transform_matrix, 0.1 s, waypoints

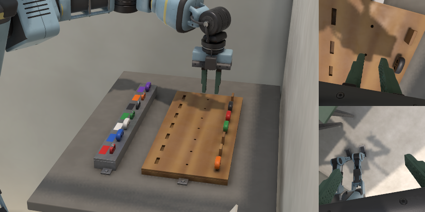R 330 -320 332, 0 0 -100, 0 -100 0, 110. L 409 653 78, 0 0 -100, 83 55 0, 26. Base. Camera 1327 -462 720, -64 63 -44, 70 72 1
right matrix: 1.000 0.000 0.001 0.330 0.000 -1.000 0.000 -0.320 0.001 0.000 -1.000 0.332; gripper: 0.110
left matrix: -0.553 0.833 -0.002 0.409 0.833 0.553 -0.003 0.653 -0.002 -0.003 -1.000 0.078; gripper: 0.026
base: 0.000 0.000 0.000

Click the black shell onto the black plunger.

right matrix: 1.000 0.000 0.000 0.331 0.000 -1.000 0.000 -0.320 0.000 0.000 -1.000 0.332
left matrix: -0.554 0.833 -0.001 0.450 0.833 0.554 0.001 0.668 0.001 -0.001 -1.000 0.078
